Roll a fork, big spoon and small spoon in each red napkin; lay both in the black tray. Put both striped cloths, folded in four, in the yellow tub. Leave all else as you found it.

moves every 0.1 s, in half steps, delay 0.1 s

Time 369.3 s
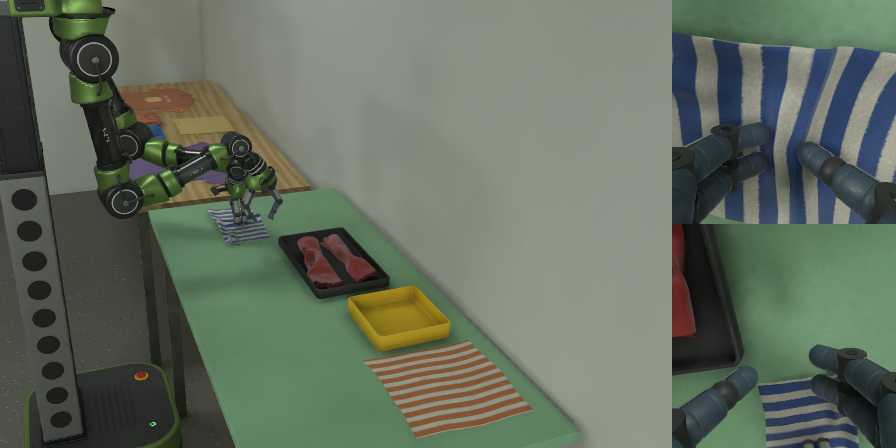C525 R452723737500600500405500468036t500473646i512526647m488526647e362690690 L427749784501600498462503592020t500518644i512481646m488481646e348683782

Lt500507502i500495501m500495501
Lt500508502m500495501
L496504500t500508502i500496501
Lt500507502i500498501m500498501
Lt500504502
Lt500498500i500503499m500503499
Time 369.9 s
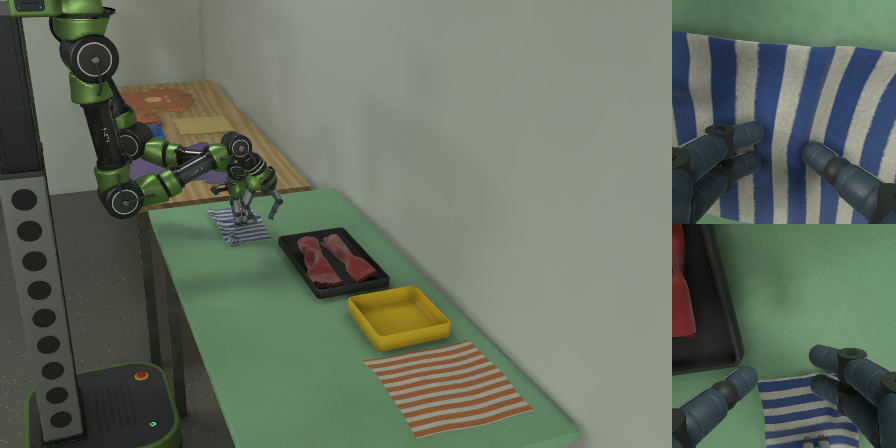C525 R452723737500600500405500469036t500473646i512526647m488526647e362690690 L427749784502600498462503592028t500522645i512477646m488477647e348683782

Lt500494499i500505499m500506499
Lt500490497i500509498m500509498
Lt500487495i500511497m500511497
Lt500488496i500510497m500510497
Li500508498m500508498
L498502500t500498501i500503500m500503500
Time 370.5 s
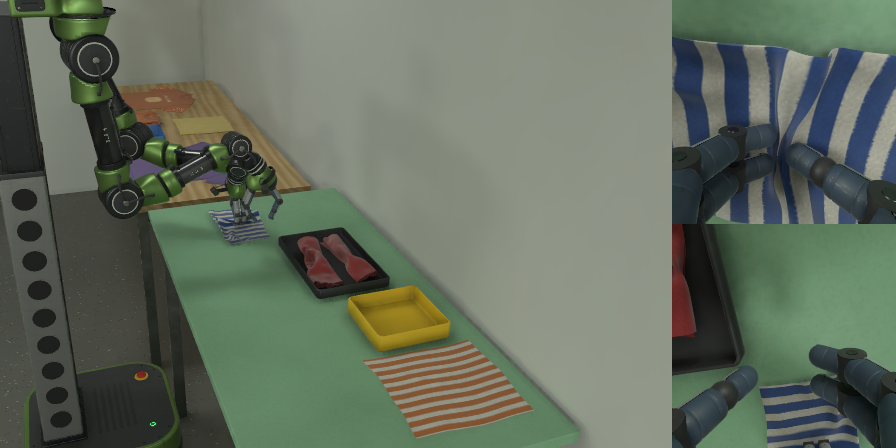C525 R452723737500600500405500468036t500473646i512526647m488526647e362690690 L427750784501600497462503592003t500508640i512488644m488488644e348683782

L498502500t500502502i500500501m500500501
L498504500t500503503i500499502m500499502
Lt500504503i500498502m500498502
Li500497502
Lt500504502
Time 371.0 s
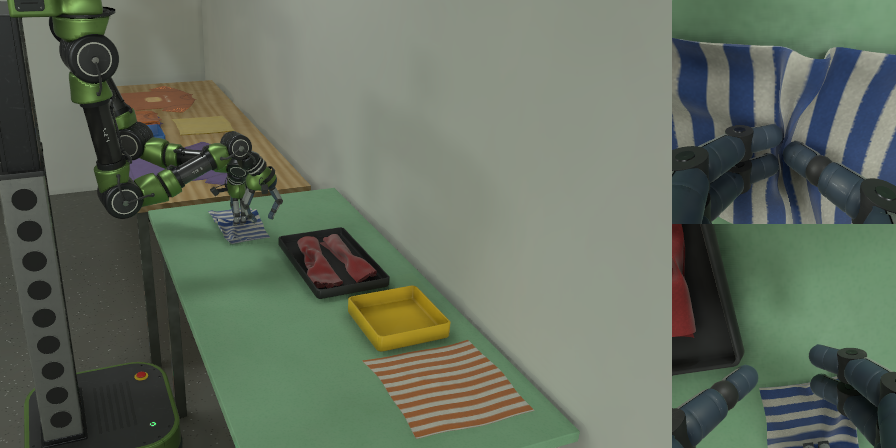C525 R452723737500600500405500468036t500473646i512526647m488526647e362690690 L427750784502600497462503592001t500508643i512490644m488490645e348683782

Lm500497501
Lt500506503i500496502m500496502
hold
L496504502t500506503
Lt500502501i500499501m500499501
Lt500497499i500503499m500503499
Lt500493497i500506498m500506498
Lm500506498
Lt500492496i500507497m500508497
Lt500492496i500508497m500508497
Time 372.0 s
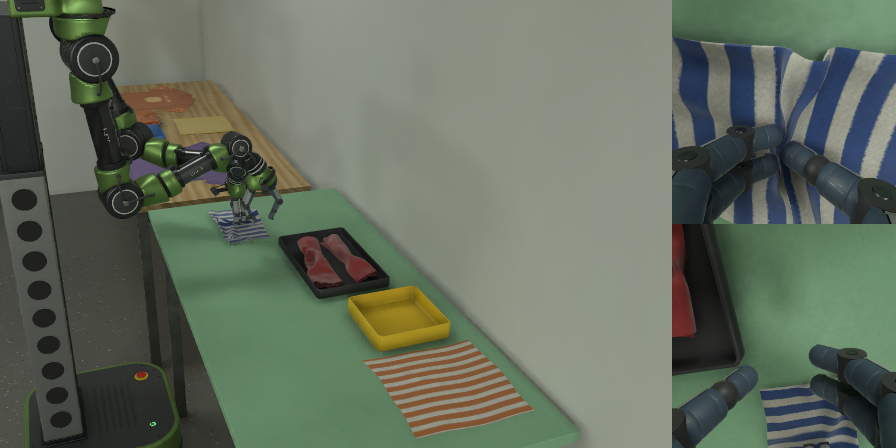C525 R452723737500600500405500469036t500473646i512526647m488526647e362690690 L427749784502600497462503592000t500507642i512491645m488491645e348683782

L498504500t500492496
hold
hold
L498506500
hold
L496504500
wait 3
L498496500
L498494500
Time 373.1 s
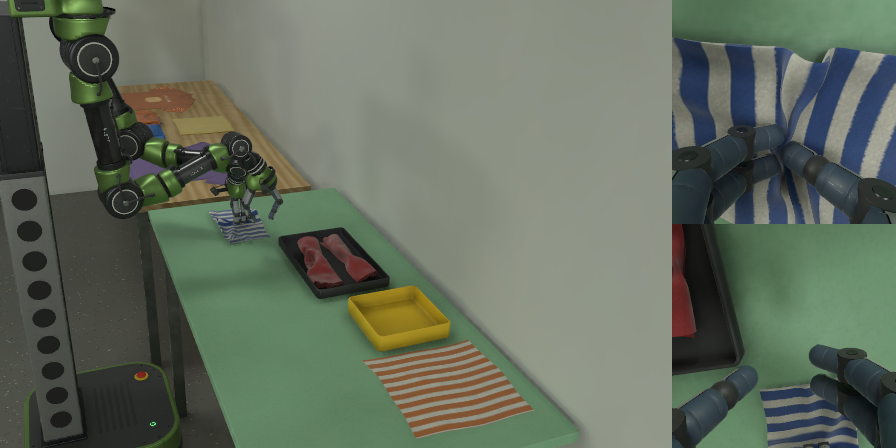C525 R452723737500600500405500468036t500473646i512526647m488526647e362690690 L427750784502600497462503592000t500506642i512491644m488491644e348683782

L498488500
L498482500t500492497
L498476500
L498474500
L498472500i500507498m500507498
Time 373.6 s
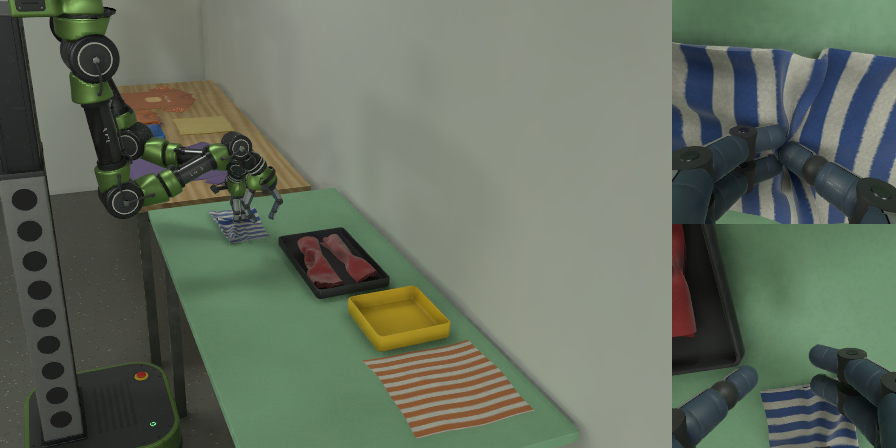C525 R452723737500600500405500468036t500473646i512526647m488526647e362690690 L427747784501600497462503592000t500506642i512492644m488493644e348684783

L498470500t500492496
L498472500500500502500
L498474500t500491496i500508497m500507497
L498478500
L498482500
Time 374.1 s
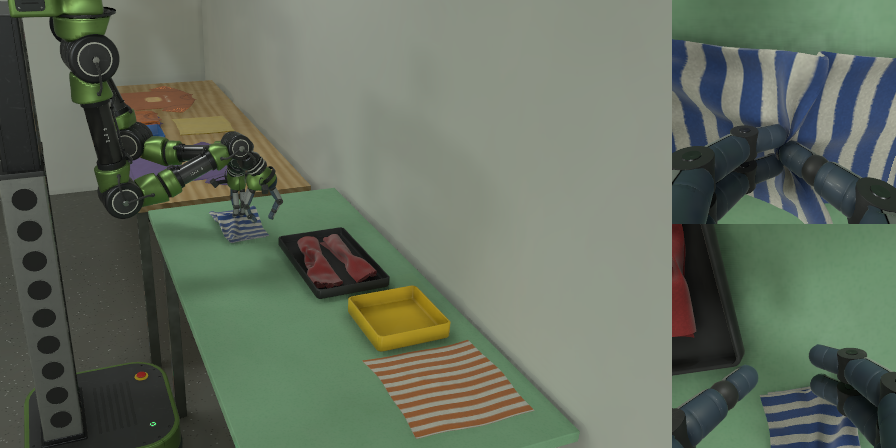C525 R452723737500600500405500468036t500473646i512526647m488526647e362690690 L427742784501600497462503592000t500506642i512493645m488493645e348683783

L498488500m500508497
L498492500
hold
Lt500490496
hold
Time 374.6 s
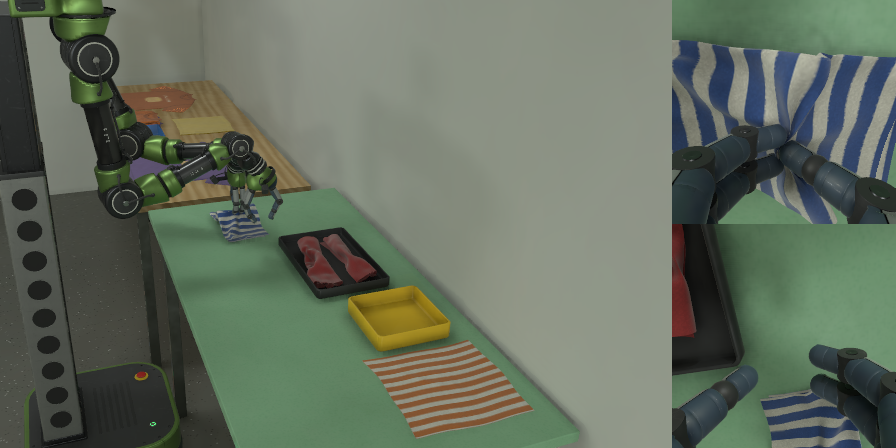C525 R452723737500600500405500468036t500473646i512526647m488526647e362690690 L427740784501600497462503592000t500506643i512493645m488493645e348683783

Li500508497
R498494500 L498494500t500490495
R498480500e502482502 L498482500i500509496m500509496e502482500
R498462500e504464502 L498462500e502464500
R498444500e504448502 L498446500e502448500
R498438500e504442502 L498438500e502442500
R496442500e502442502 L496442500e502442500
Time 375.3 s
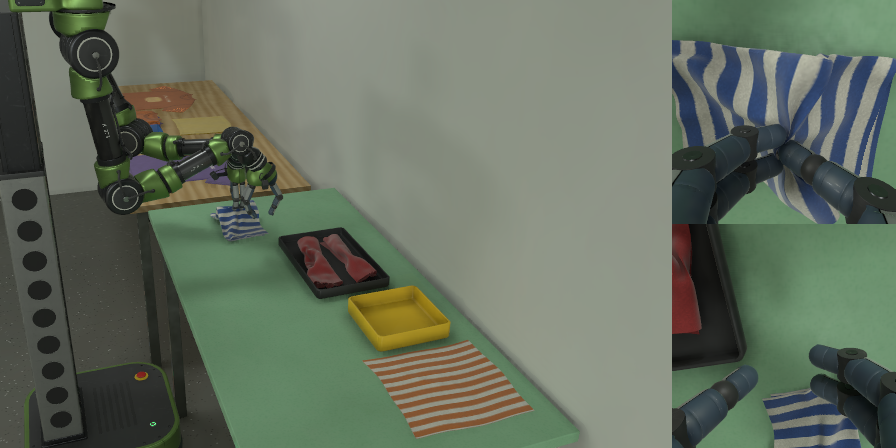C525 R452718737500600500405500468036t500473646i512526647m488526647e363686690 L427735784501600497462503592000t500505643i512493645m488493645e348679783

R498456500e502450500 L498456500e502450500
hold
hold
L498496500
hold
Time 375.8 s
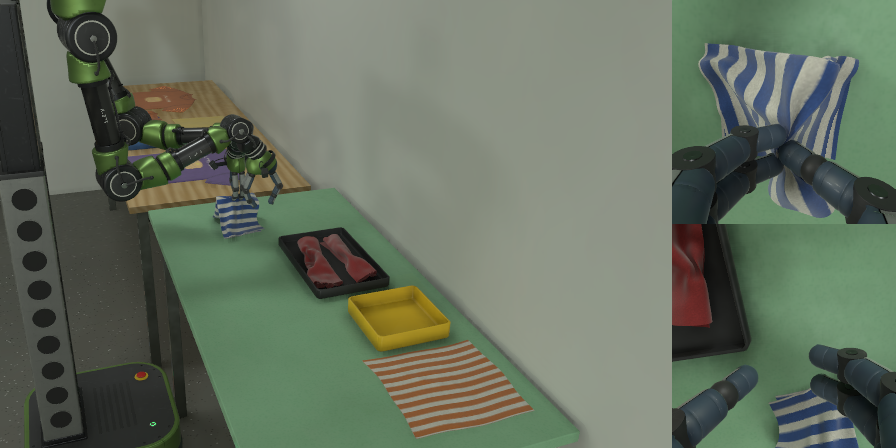C525 R452711737500600500405500468036t500473646i512526647m488526647e362677690 L427728784500600497462503592000t500505643i512493645m488493645e348671783

hold
hold
R496494500 L498494500
R496484500e502484502 L498484500e502484500
R498466500e502466502 L498466500e502466500
R498448500e504450502 L498448500e502450500
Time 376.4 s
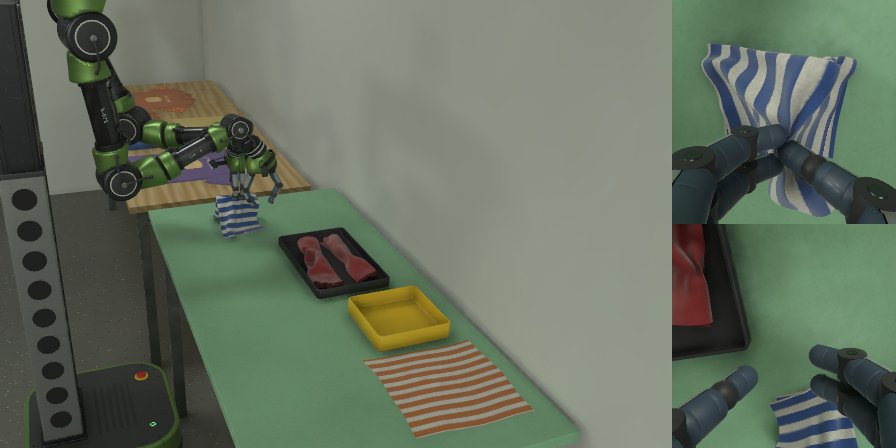C525 R452709737500600500405500469036t500473646i512526647m488526647e362676690 L427725784501600497462503592000t500505643i512493645m488493645e348669783

R498436500e504444502 L498436500e502444500
R496434500e504444502 L496436500e502444500
R496444500e502444502 L496444500e502444500
R498462500e502454500 L498462500e502454500
L498480500
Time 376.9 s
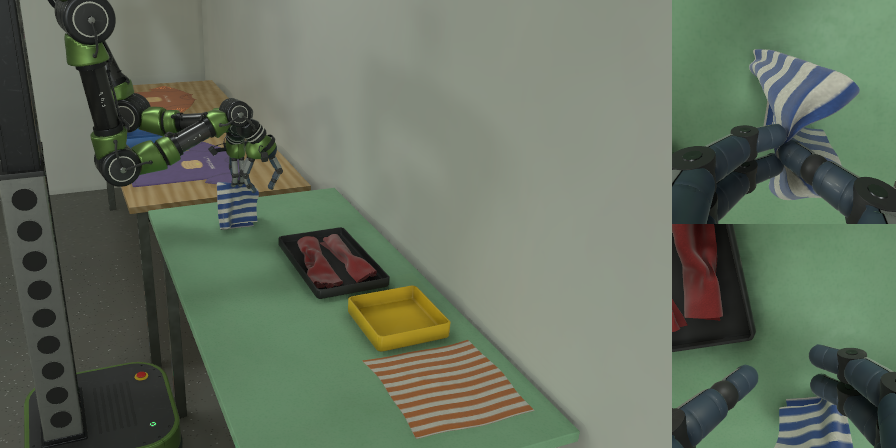C525 R452698737500600500405500468036t500473646i512526647m488526647e363667690 L427715784501600497462503592000t500505643i512493645m488493645e348661783

hold
hold
hold
hold
hold
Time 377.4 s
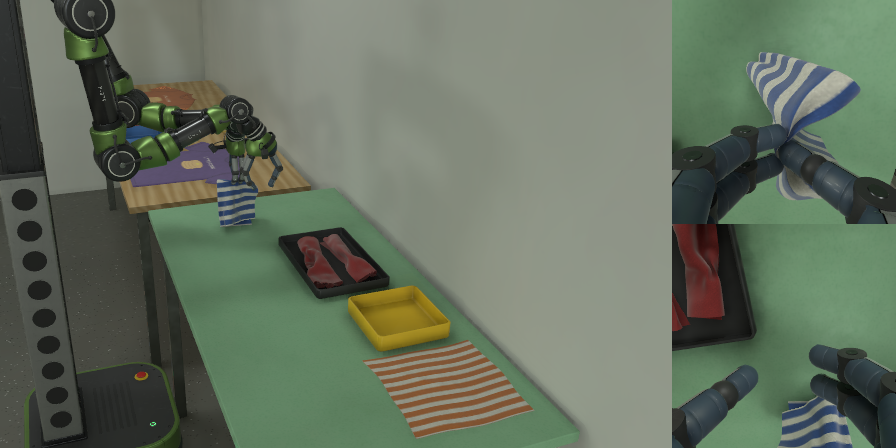C525 R452697737500600500405500469036t500473646i512526647m488526647e362663690 L427714784501600497462503592000t500505643i512493645m488493645e348657783

hold
hold
hold
hold
hold
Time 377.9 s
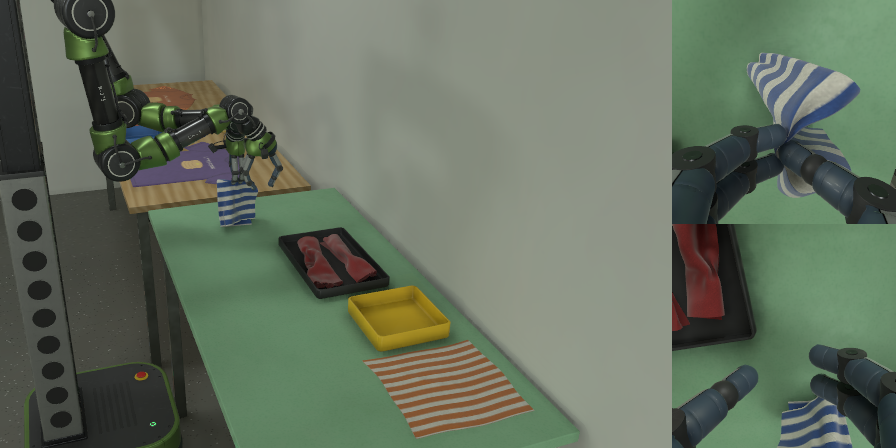C525 R452697737500600500405500468036t500473646i512526647m488526647e362663690 L427714784501600497462503592000t500505643i512493645m488493645e348657783

hold
hold
hold
hold
hold
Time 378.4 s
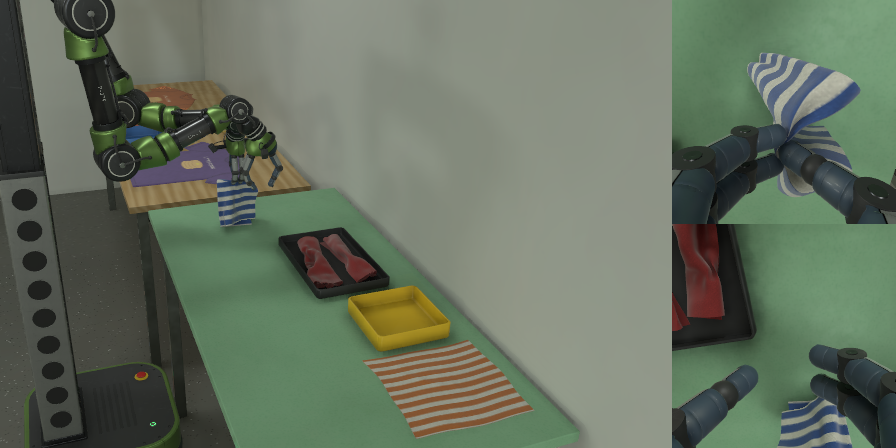C525 R452697737500600500405500468036t500473646i512526647m488526647e362663690 L427714784501600497462503592000t500505643i512493645m488493645e348657783

L496496502500508500500
L494492504502516500500
L494490506502524500500
L492488506502526498500
L492488506500528498500
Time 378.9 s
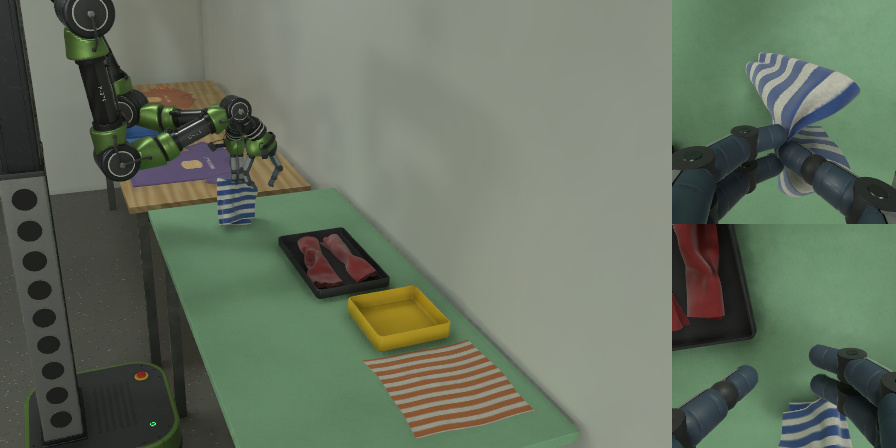C525 R452697737500600500405500468036t500473646i512526647m488526647e362663690 L427713785500600498470502595000t500505643i512493645m488493645e347658783

L490488507500530500500
L491488509502532500500
L489488509502536500500
L487488509502538500500
L485486509502540500500
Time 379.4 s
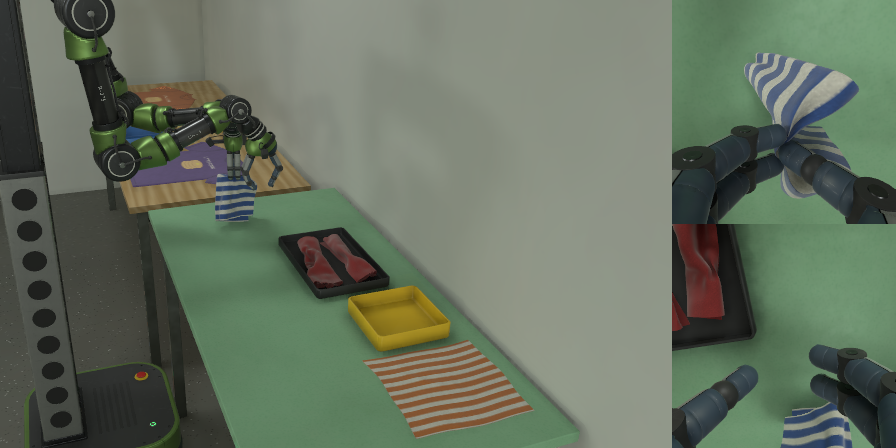C525 R452697737500600500405500468036t500473646i512526647m488526647e362663690 L425711787500600498491502600000t500505643i512493645m488493645e342659783

L483484511502542500500
L479484513502544500500
L477484514502548498500
L473484514502550498500
L473486512502550498500
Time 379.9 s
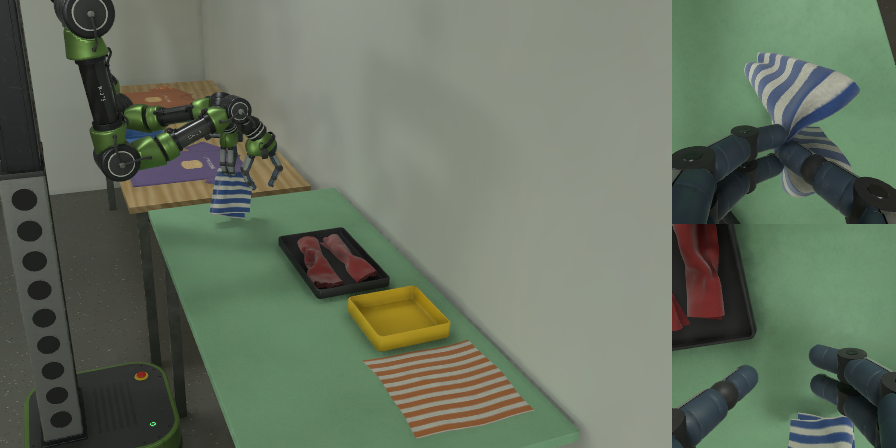C525 R452697737500600500405500468036t500473646i512526647m488526647e362663690 L422708789500600500521500598000t500505643i512493645m488493645e334661785

L473486510502550500500
L474488508500550500500
L474488508500550500500
L478490507500550500500
L480492505500548498500
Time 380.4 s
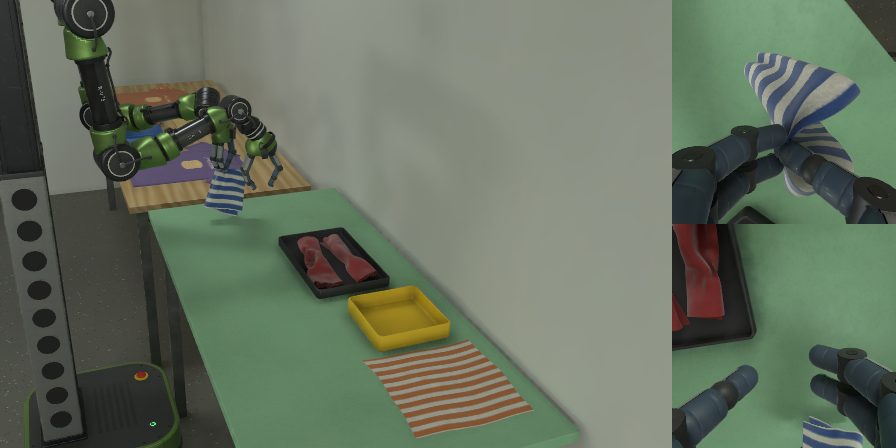C525 R452697737500600500405500468036t500473646i512526647m488526647e363663690 L417705791500600500553500585000t500505643i512493645m488493645e324663786

L482494503500546498500
L484494503500544498500
L486494503500542500500
L486496503500540500500
L488496501500536500500
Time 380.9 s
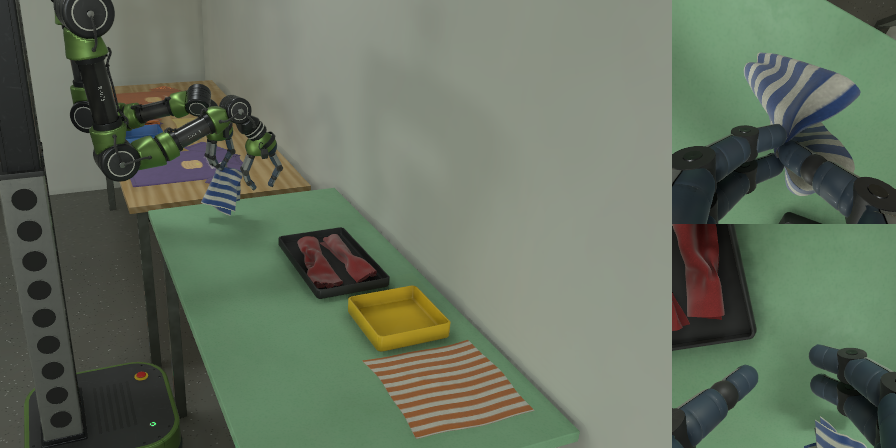C525 R452697737500600500405500468036t500473646i512526647m488526647e363663690 L414704792500600500576500565000t500505643i512493645m488493645e316664788

L490496501500534500500
L490496501500530500500
L490498501500528500500
L492498499500528498500
L494498498500526498500
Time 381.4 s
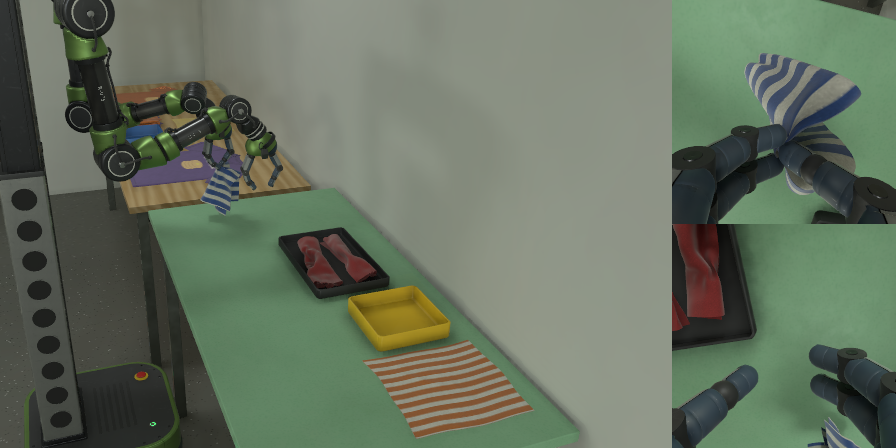C525 R452697737500600500405500468036t500473646i512526647m488526647e363663690 L413704792500600500589500546000t500505643i512493645m488493645e312664788

hold
L496498500500510500500
hold
hold
hold
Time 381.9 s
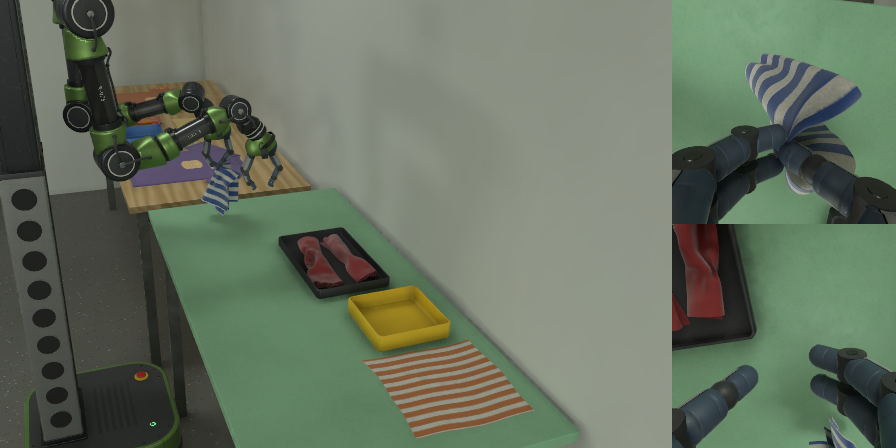C525 R452697737500600500405500468036t500473646i512526647m488526647e363663690 L412704792500600500593500537000t500505643i512493645m488493645e311664788

hold
hold
hold
hold
hold
hold
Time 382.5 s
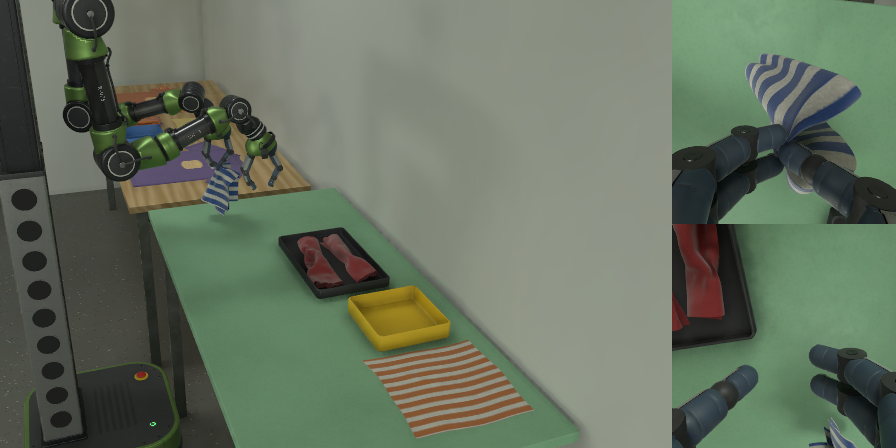C525 R452697737500600500405500468036t500473646i512526647m488526647e363663690 L412704792500600500593500537000t500505643i512493645m488493645e311664788

hold
hold
L496500498
L490500495
L481500491
L475498486
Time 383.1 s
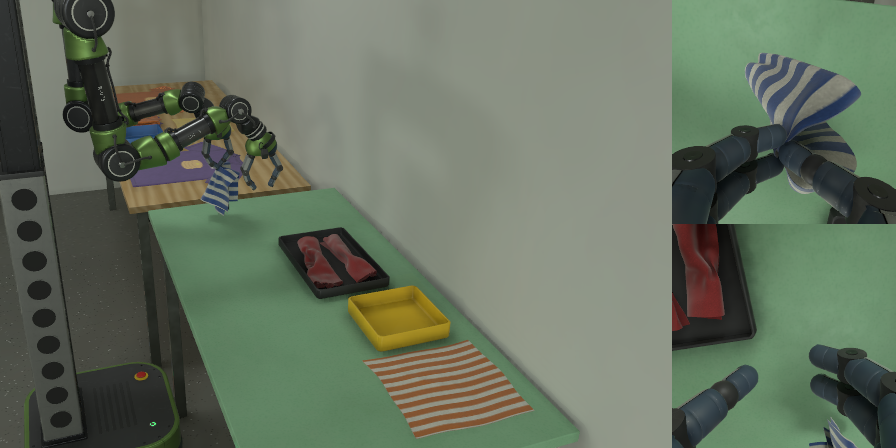C525 R452697737500600500405500468036t500473646i512526647m488526647e363663690 L412704792500600500593500537000t500505643i512493645m488493645e310664788

L469498484
L465498482
L461500480
L458500477
L454500475
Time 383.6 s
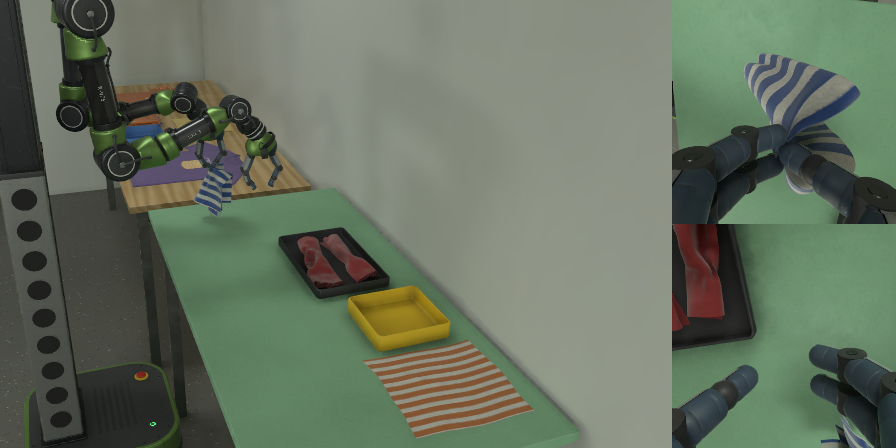C525 R452697737500600500405500468036t500473646i512526647m488526647e363663690 L406704789500600500593500537000t500505643i512493645m488493645e305663789

L452500473
L450500473
L450500473500500502500
L450498473
L452498475
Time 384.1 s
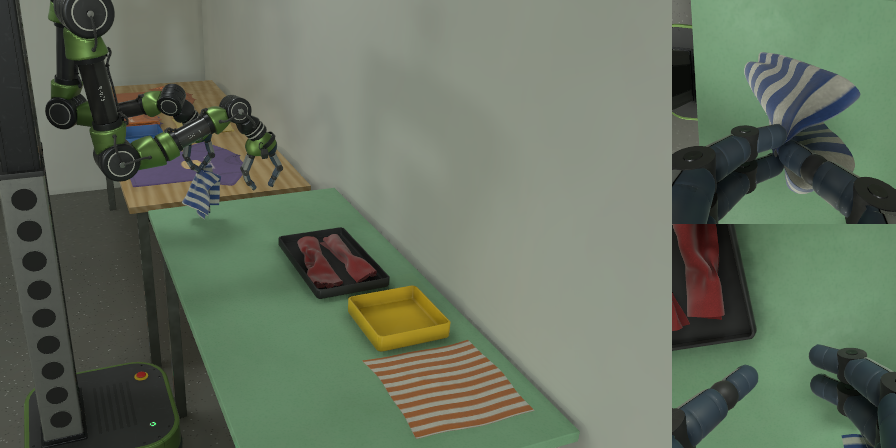C525 R452697737500600500405500468036t500473646i512526647m488526647e363663690 L396704783500600500593500537000t500505643i512493645m488493645e295662791

L456498475
L461500478
L465500480
L467500484
L471500486
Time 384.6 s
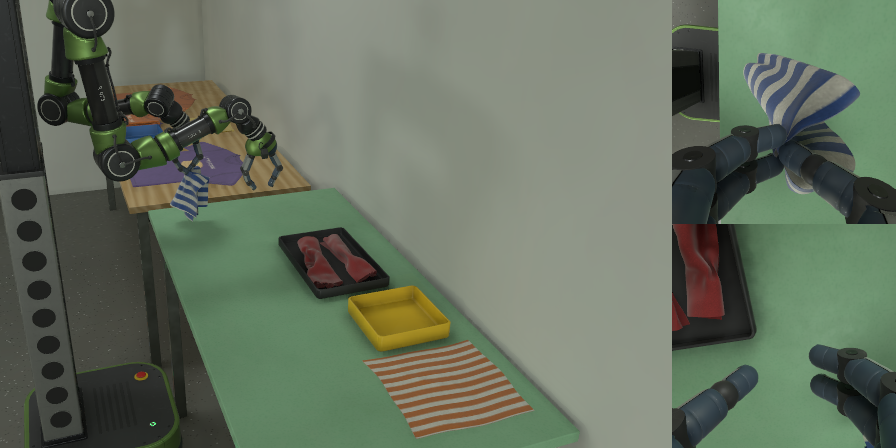C525 R452697737500600500405500468036t500473646i512526647m488526647e363663690 L389704779500600500593500537000t500505643i512493645m488493645e290661794

L479500489
hold
hold
hold
hold
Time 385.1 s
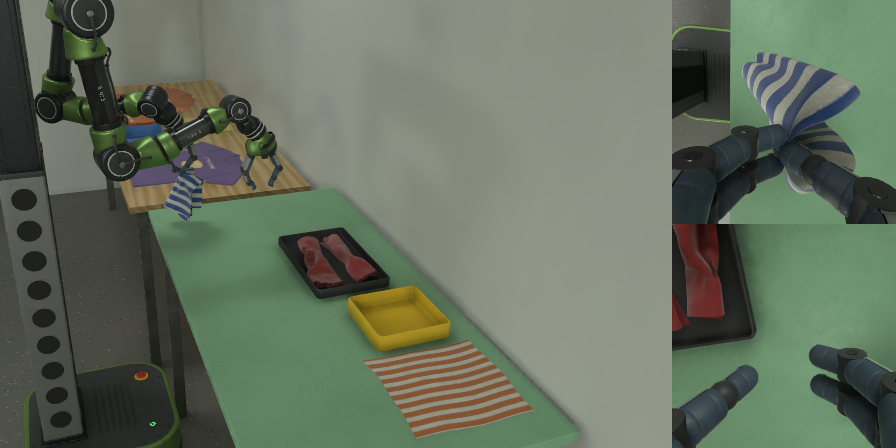C525 R452697737500600500405500468036t500473646i512526647m488526647e363663690 L386704778500600500593500537000t500505643i512493645m488493645e288660796

hold
hold
hold
B500497500
B501493500
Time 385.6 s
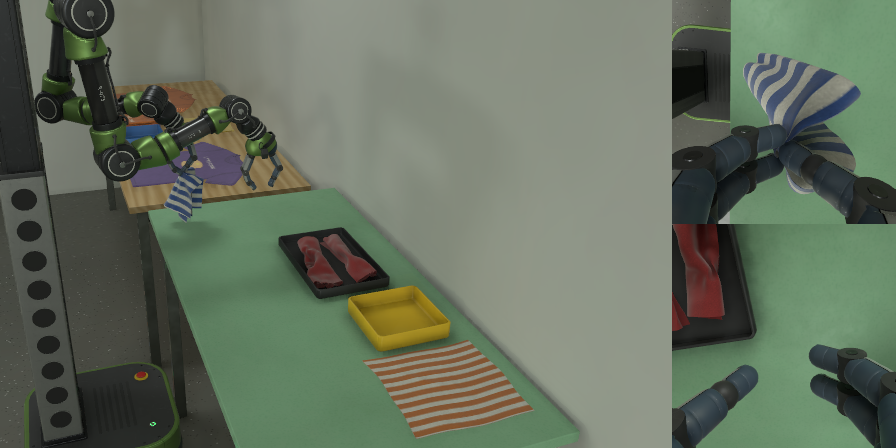C525 R452697737500600500405500468036t500473646i512526647m488526647e363663690 L386704778500600500593500537000t500505643i512493645m488493645e288660796

B501487500
R500500494 B502480499
B502474499
B503468499
B503463499
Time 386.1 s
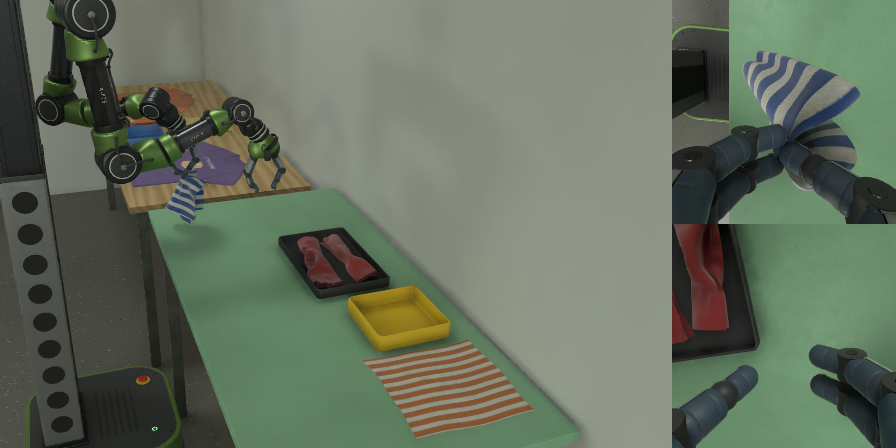C525 R455696730500600500405500469036t500473646i512526647m488526647e366663683 L389704771500600500593500537000t500505643i512493645m488493645e291660789

B504458499
B504453499
B505448499
B505444499
B506441498
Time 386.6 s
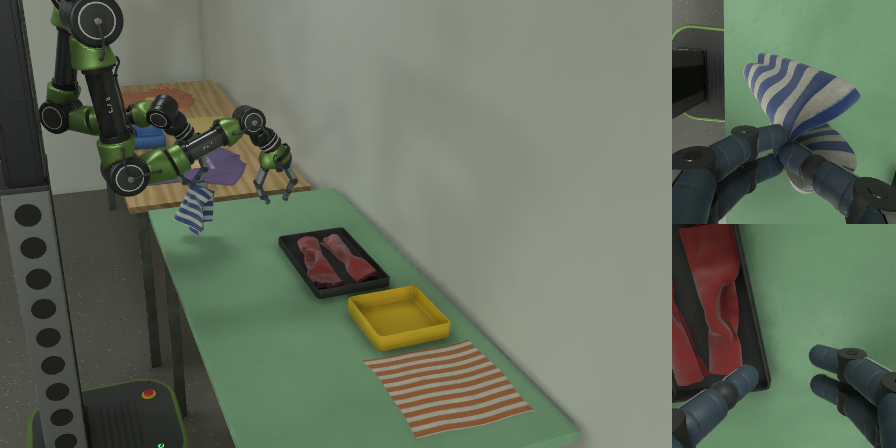C525 R465697709500600500405500469036t500473646i512526647m488526647e376663663 L399704751500600500593500537000t500505643i512493645m488493645e302660769

B506437498
B506434498
B506431499
B506430498
B506428498
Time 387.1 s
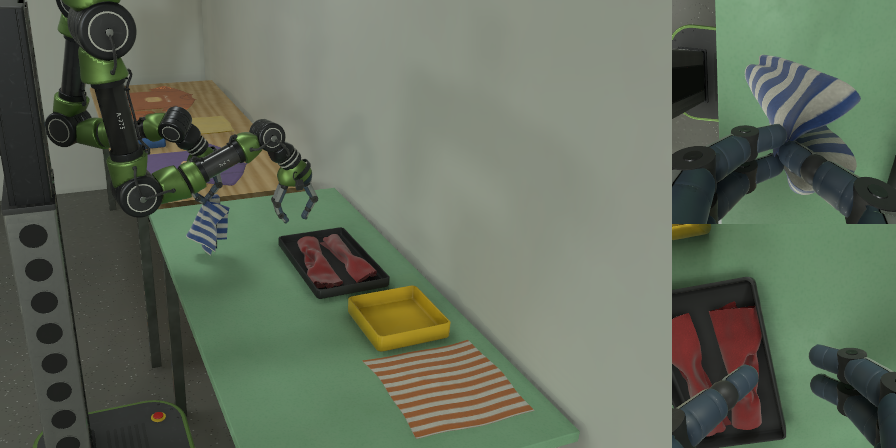C525 R480697679500600500405500470036t500473646i512526647m488526647e390663633 L414704720500600500593500536000t500505643i512493645m488493645e317660740

B506427498
B507426499
B507427498
B507427498
B506428498
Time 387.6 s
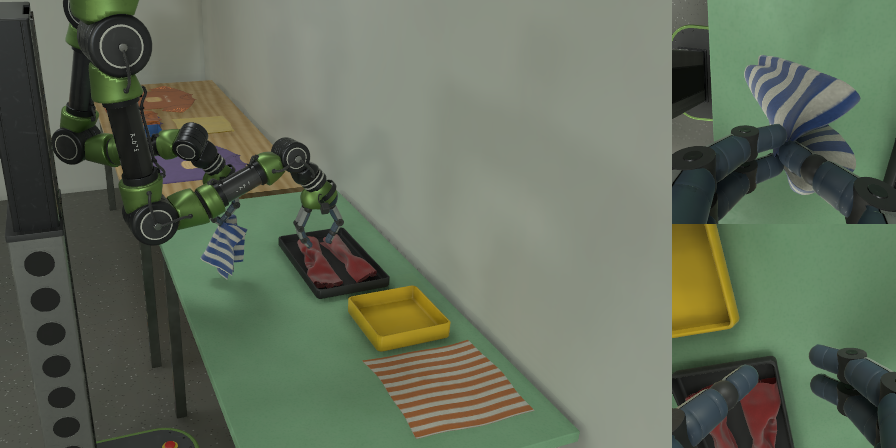C525 R497697644500600500405500470036t500473646i512526647m488526647e407663599 L431704686500600500593500536000t500505643i512493645m488493645e334660706

B506430498
B506432498
B506435498
B506438499
B506441499
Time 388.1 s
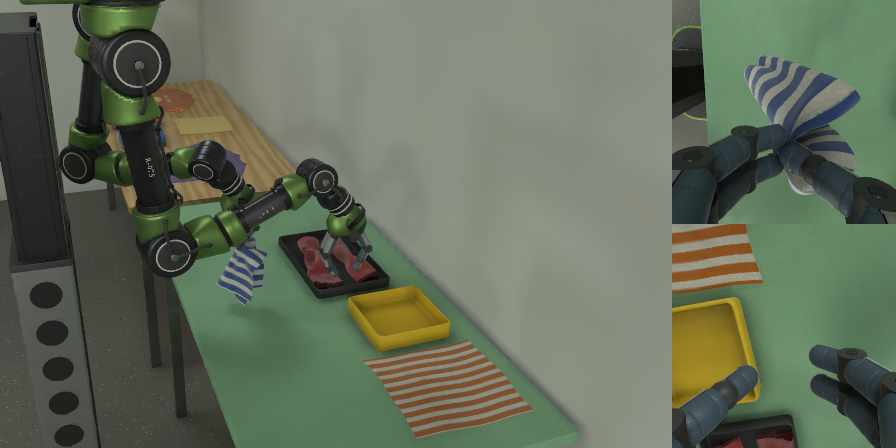C525 R512697610500600500404500471036t500473646i512526647m488526647e422663566 L447704652500600500594500535000t500505643i512493645m488493645e350660674

B505445499
B504449498
B504454499
B504458499
B503464499
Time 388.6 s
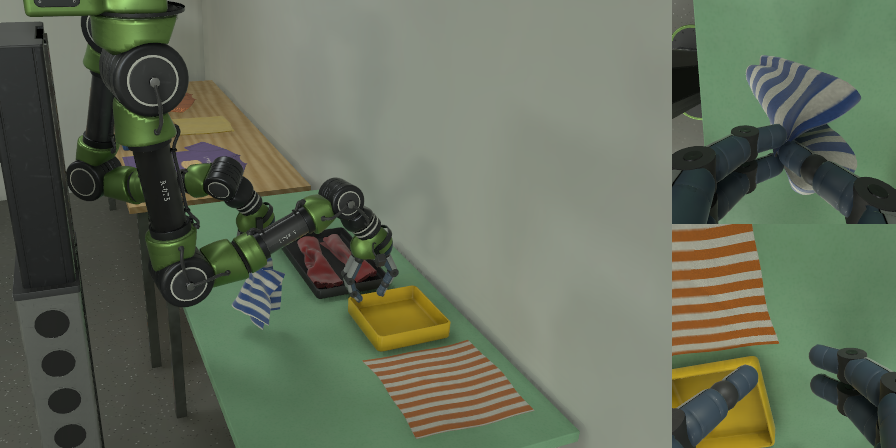C525 R525697584500600500404500471036t500473646i512526647m488526647e434663540 L459704627499600500594500535000t500505643i512493645m488493645e362660648

B503470499
B502476500
B502481500
B501487499
B501493499
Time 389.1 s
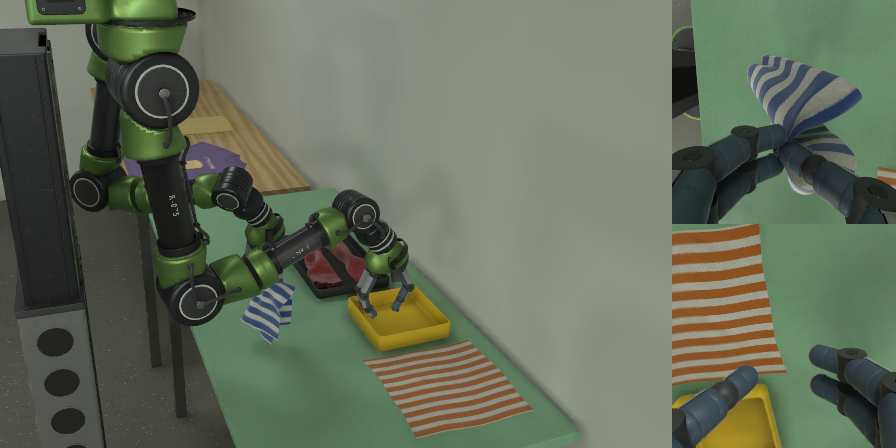C525 R531697570500600500404500471036t500473646i512526647m488526647e440663527 L466704613499600500594500535000t500505643i512493645m488493645e368660635

hold
hold
hold
hold
hold
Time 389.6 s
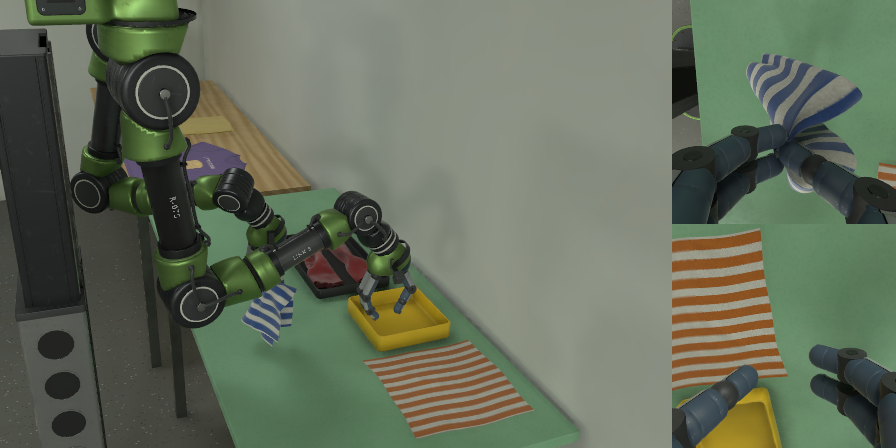C525 R531697569500600500404500472036t500473646i512526647m488526647e441663525 L466704612500600500594500534000t500505643i512493645m488493645e369660633

hold
hold
hold
hold
hold
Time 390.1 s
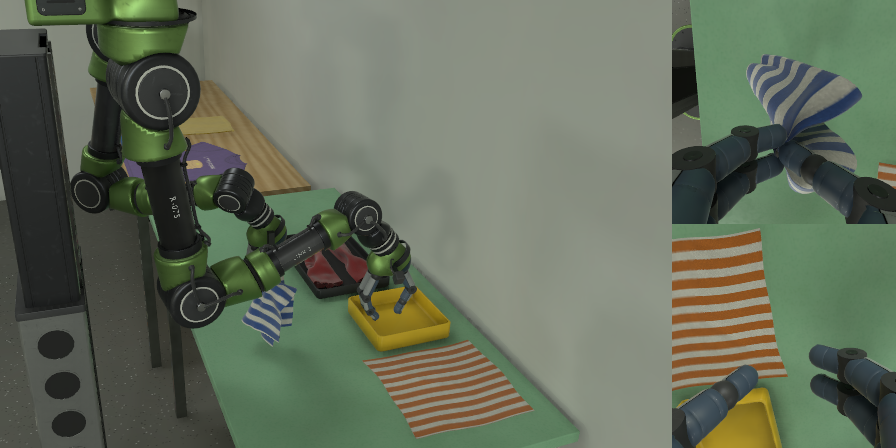C525 R532697569500600500404500472036t500473646i512526647m488526647e441663525 L467704612500600500594500534000t500505643i512493645m488493645e369660633

hold
hold
hold
hold
hold
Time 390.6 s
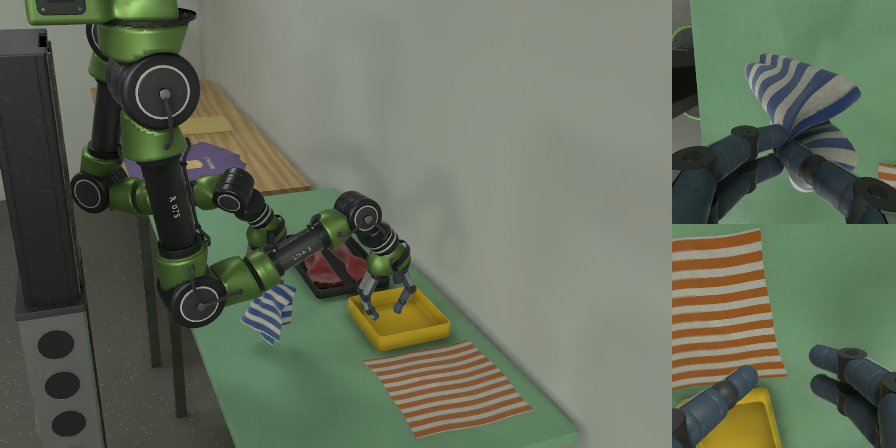C525 R532697569500600500404500472036t500473646i512526647m488526647e441663525 L467704612500600500594500534000t500505643i512493645m488493645e369660633

hold
hold
hold
hold
hold
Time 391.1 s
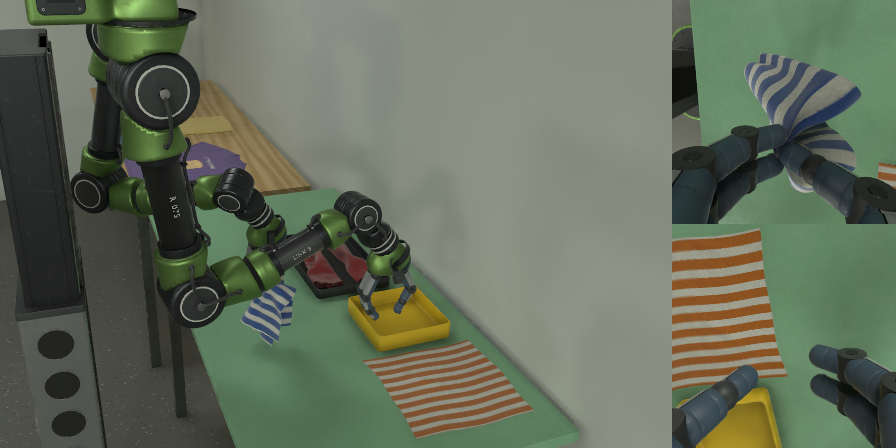C525 R532697569500600500404500472036t500473646i512526647m488526647e441663525 L467704612500600500594500534000t500505643i512493645m488493645e369660633

hold
hold
hold
hold
hold
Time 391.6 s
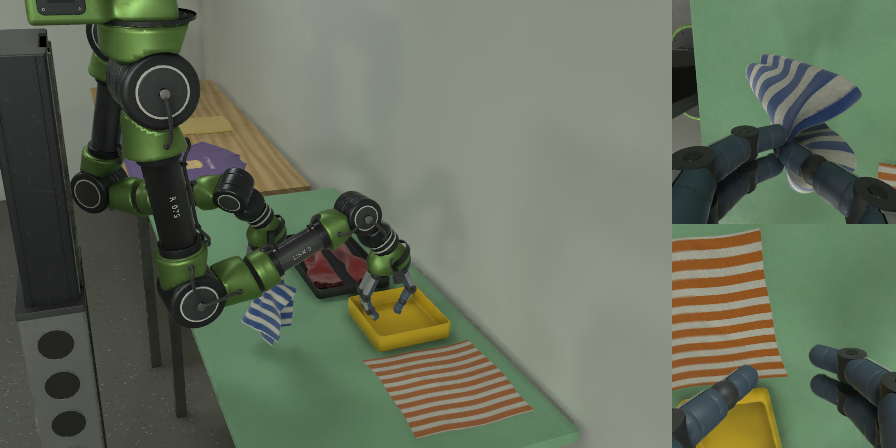C525 R532697569500600500404500472036t500473646i512526647m488526647e441663525 L467704612500600500594500534000t500505643i512493645m488493645e369660633

hold
R498502500
R498508500e500510500 Le502510500
R498516498e500518500 L498498500e504520500
R498526498e500528500 Le506530497
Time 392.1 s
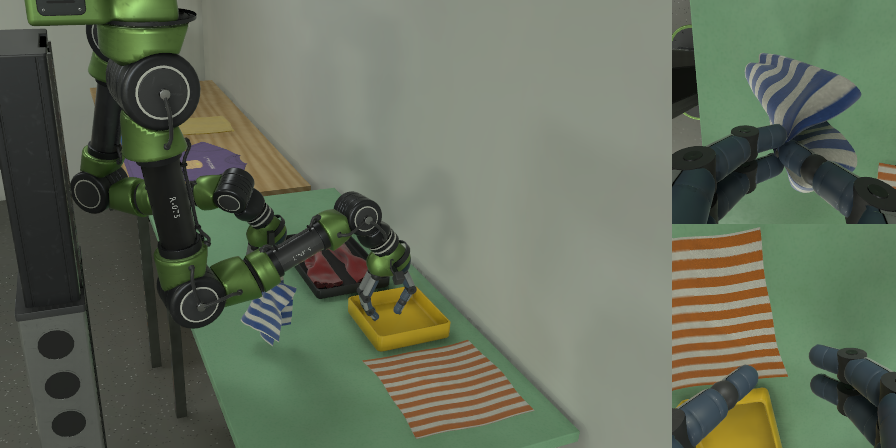C525 R532697569500600500404500472036t500473646i512526647m488526647e441664525 L467704612500600500594500534000t500505643i512493645m488493645e369660633

R498532498e500536500 L498496498e508538497
R498538500e500542500 Le510544497
R498544500e500548500 Le512552497
R498550500e500552500 Le516556494
R498554498e500554500 L498498500e518560494
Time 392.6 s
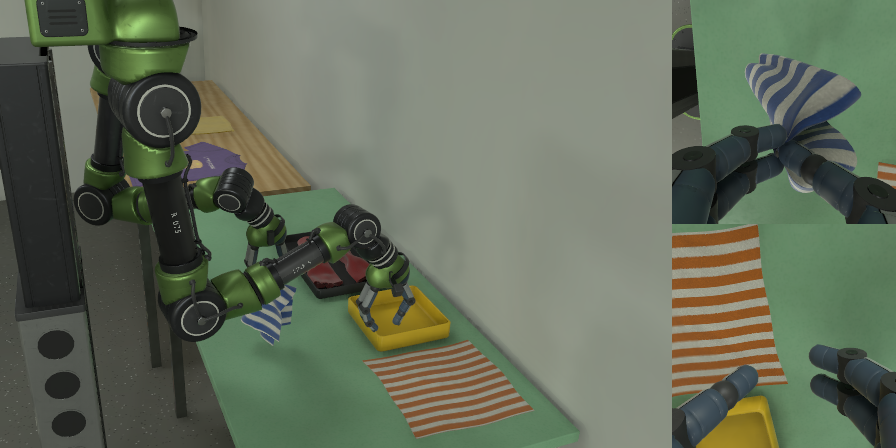C525 R532705569500600500404500472036t500473646i512526647m488526647e441670525 L467704612500600500594500534000t500505643i512493645m488493645e370667633

R498556498e500556500 Le519562492
R498556498e500558500 Le523564492
R498556500e502558500 Le525566492
R498554500e502556500 Le527564491
R498550500e502554500 Le527560491
